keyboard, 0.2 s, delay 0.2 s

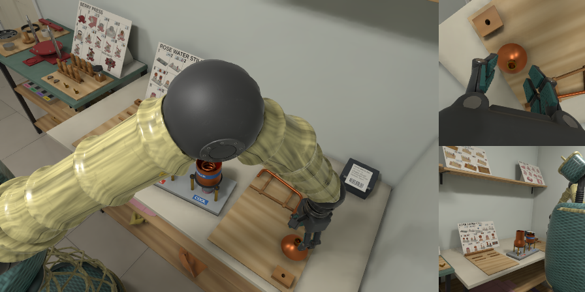R 293 795 397, 0 100 0, -20 0 98, 63. Base. Camera 913, 4 72 69, 100 -5 0

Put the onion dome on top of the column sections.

> f16 s1 x18
